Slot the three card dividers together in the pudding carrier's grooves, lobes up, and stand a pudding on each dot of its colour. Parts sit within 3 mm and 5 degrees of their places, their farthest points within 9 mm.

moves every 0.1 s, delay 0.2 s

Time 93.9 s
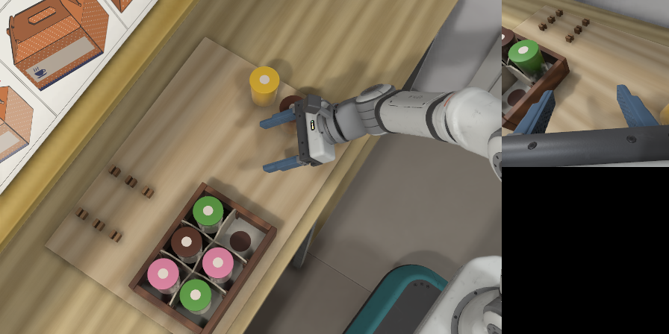C570 R509804373419559496495500600075e587695327

R533501536500505499500
R527501529
R519501520
R510500511
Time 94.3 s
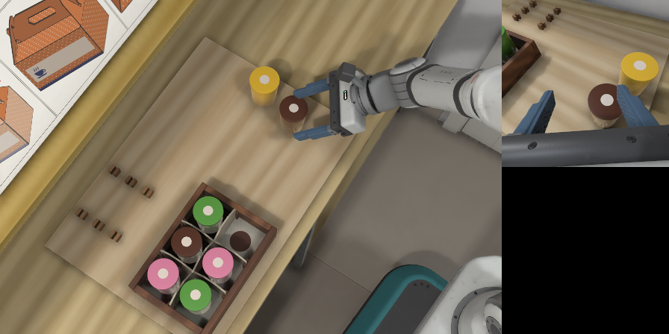C570 R524805388420560501502501600075e593697333

R504500504501501499500
hold
hold
hold
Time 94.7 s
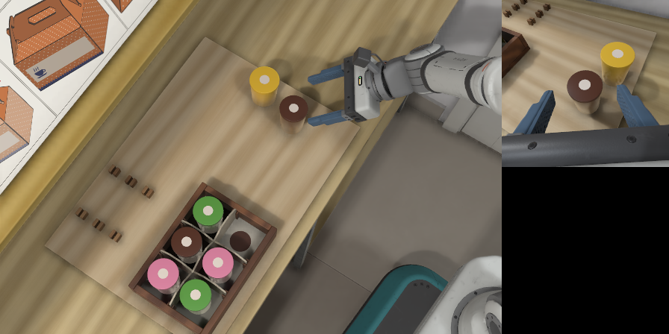C570 R528805392420560502503500600075e594697334

hold
hold
hold
R495503500
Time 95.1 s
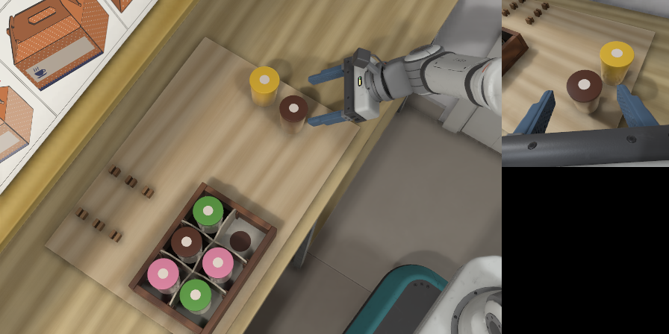C570 R528805392421561503503500600075e594697334

R489507500
R481512500
R478516500
R482515500
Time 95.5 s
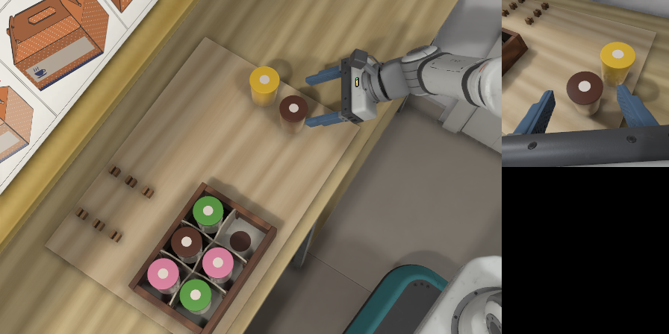C570 R525807392421561503503500600075e591699336

R489513500500500500471
R495508500
R498505500
hold
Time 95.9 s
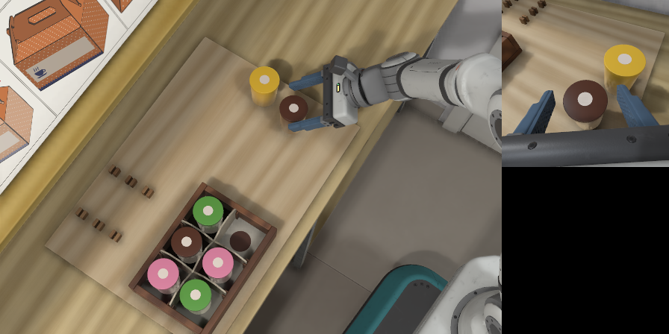C570 R518812392421561502503500600074e587702340

hold
hold
hold
R500499500500500500492
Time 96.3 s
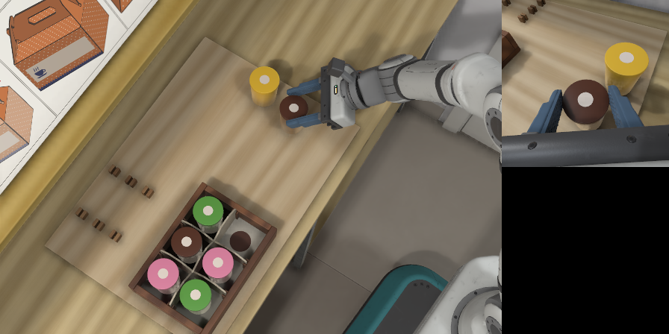C570 R518813392421561502503500600053e587702340

hold
hold
R501494500
R500487499
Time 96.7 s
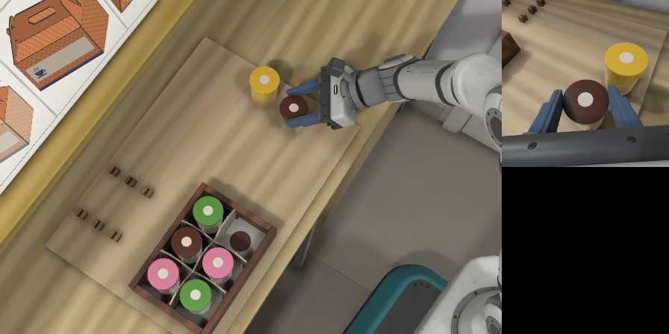C570 R518813392421561502503500600053e587702340

R499475496500499500500
R496468490500497500500
R491468478500496500500
R486475465500495501500
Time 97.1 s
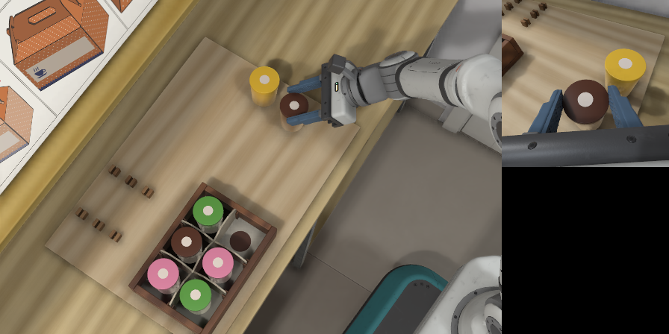C570 R518807391421561502502500600053e589698334

R482483455500494501500
R480487451500494500500
R479489450499494500500
R479489449499494500500
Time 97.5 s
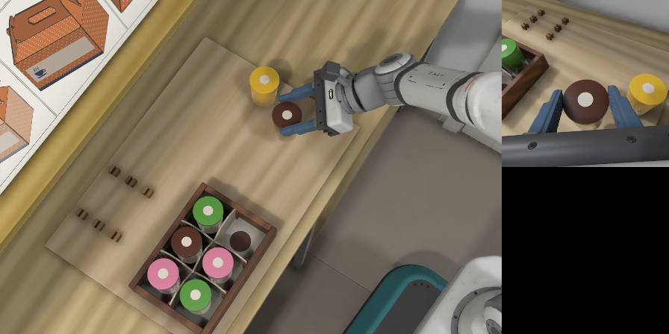C570 R512797377420560496495500600053e590693322

R480490449500494501500
R480489449500494500500
R480489450500494500500
R480489451500494500500
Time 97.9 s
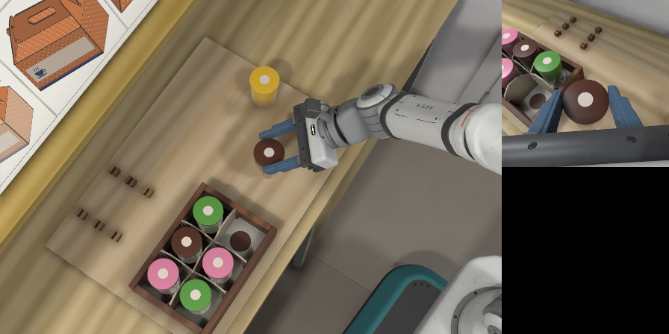C570 R503793357421560490488500599053e590689311

R482490454500495501500
R484491459499496500500
R488493471
R493496482500498500500
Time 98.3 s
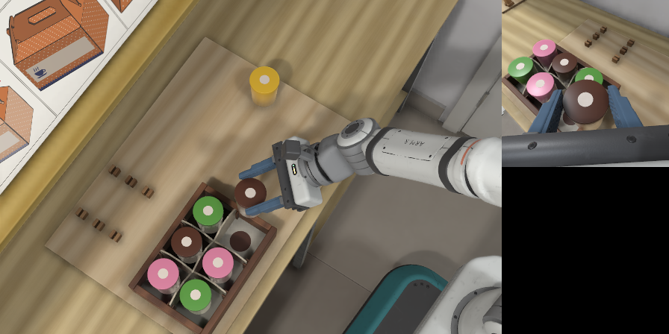C570 R496789337422560485480500598053e592687303

R497498491
hold
hold
hold
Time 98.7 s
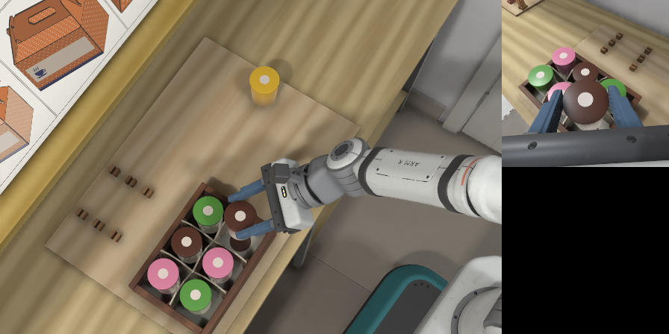C570 R493788330422561483478500598053e592687301

hold
hold
hold
hold
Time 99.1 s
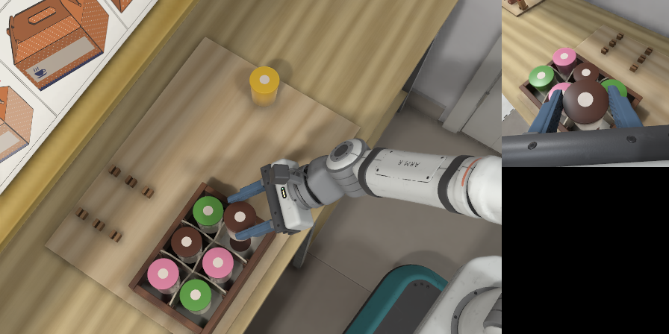C570 R493788331422561483478500598053e592687301

R500505500
R499512500500501500500
R499523500
R499530499
